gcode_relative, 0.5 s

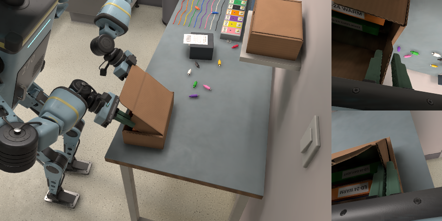R 522 -161 916, 83 1 -55, -1 -100 -4, 2. L 513 44 925, 69 1 -73, -5 100 -3, 18. Base. Camera 770 -811 1760, -13 65 -75, 98 19 0

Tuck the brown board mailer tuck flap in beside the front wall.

T1 G91 G1 X0.0 Y0.0 Z0.0 A0.0 B0.0 C0.0 S4.0
T2 G91 G1 X-19.2 Y50.8 Z34.7 A-0.6 B3.7 C-0.2 S30.0
